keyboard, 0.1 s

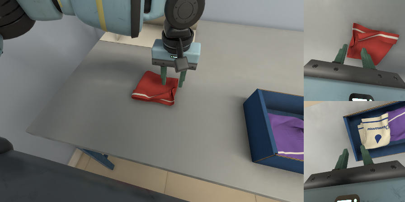R 541 225 88, -1 100 1, -97 -1 24, 35. L 62 315 292, 4 100 -2, -97 4 23, 40. Base. Head 14 55. Camera 363, 0 82 57, 100 0 0

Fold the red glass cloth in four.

L> f7
